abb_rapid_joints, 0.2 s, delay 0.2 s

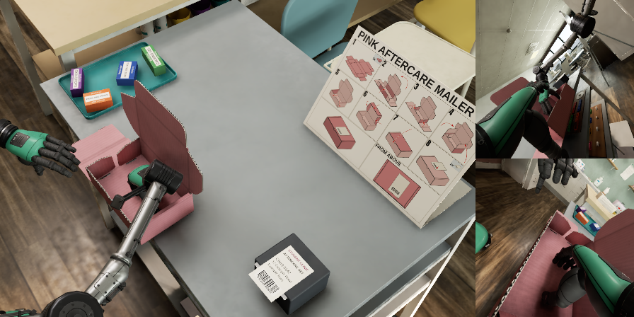R joints 69 22 -59 64 88 -74 -59, 579 -44 838, 1 -1 -100, 2 100 -1, 61, tips 15 9 125, 21 85 125, 4 85 125, -13 85 121, -27 88 110. L joints 4 54 -13 126 95 -35 -55, 435 102 899, 38 -47 -80, -29 76 -58, 96, tips 15 37 107, 21 -130 107, 4 -130 108, -12 -131 104, -31 -125 83. Torso joints 228. Base. Camera 324 -758 1895, 38 50 -78, 80 -60 0
T_ROB_R: MoveAbsJ [69.5,22.0,-58.8,64.4,88.0,-73.8,-58.8], vmax, fine, tool0;
T_ROB_R: g_MoveTo 60.7;
T_ROB_R: Set_thumb [14.8,9.1,124.5];
T_ROB_R: Set_index [21.1,84.9,125.2];
T_ROB_R: Set_middle [4.2,84.7,125.1];
T_ROB_R: Set_ring [-12.5,84.8,121.3];
T_ROB_R: Set_little [-27.4,87.5,109.6];
T_ROB_L: MoveAbsJ [4.3,53.9,-12.8,126.1,94.9,-35.1,-54.6], vmax, fine, tool0;
T_ROB_L: g_MoveTo 96.0;
T_ROB_L: Set_thumb [15.2,36.7,106.5];
T_ROB_L: Set_index [21.1,-129.7,107.2];
T_ROB_L: Set_middle [3.9,-130.5,108.0];
T_ROB_L: Set_ring [-12.4,-130.8,104.4];
T_ROB_L: Set_little [-30.7,-125.0,83.5];
Set_torso [228.0];
Set_base [0.0,0.0,0.0];

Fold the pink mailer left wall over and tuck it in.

T_ROB_R: MoveAbsJ [69.6,21.4,-59.7,63.0,87.1,-74.2,-58.8], vmax, fine, tool0;
T_ROB_R: g_MoveTo 62.3;
T_ROB_R: Set_thumb [14.9,9.1,124.5];
T_ROB_R: Set_index [21.2,84.1,125.7];
T_ROB_R: Set_middle [4.0,88.9,126.4];
T_ROB_R: Set_ring [-12.5,84.9,121.3];
T_ROB_L: MoveAbsJ [-12.8,43.2,5.3,126.2,88.9,-39.2,-57.8], vmax, fine, tool0;
T_ROB_L: Set_thumb [15.1,36.8,106.4];
T_ROB_L: Set_index [20.8,-129.8,107.4];
T_ROB_L: Set_middle [3.9,-130.6,107.9];
T_ROB_L: Set_ring [-12.3,-131.0,104.2];
T_ROB_L: Set_little [-30.4,-124.8,83.8];
Set_torso [227.1];
